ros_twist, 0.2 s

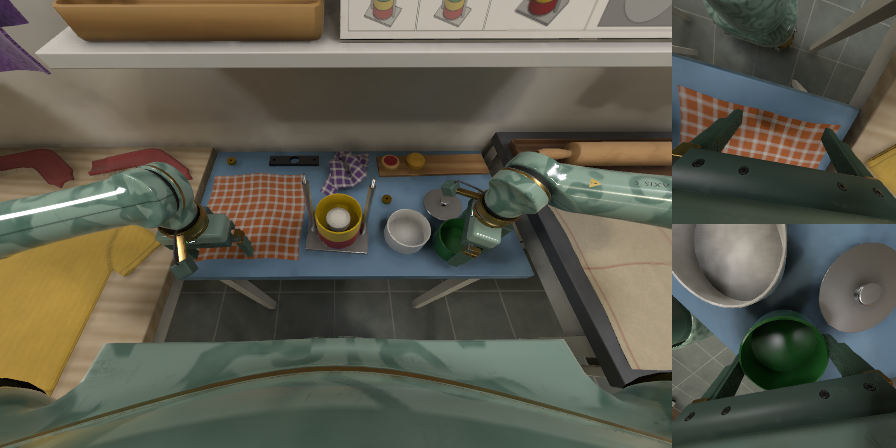R 375 -287 31, 1 0 -100, 91 -40 1, 102. L 345 249 46, -1 0 -100, -5 100 0, 110. Base. Camera 161 0 504, 48 0 -88, -1 -100 0

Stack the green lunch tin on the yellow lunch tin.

right_twist: {linear: {x: -0.002, y: 0.000, z: 0.002}, angular: {x: 0.00, y: 0.00, z: 0.00}}
right_gripper: {position: 0.097}
left_twist: {linear: {x: 0.000, y: 0.000, z: 0.000}, angular: {x: 0.00, y: 0.00, z: 0.00}}
left_gripper: {position: 0.110}
cmd_vel: {linear: {x: 0.000, y: 0.000}, angular: {z: 0.00}}
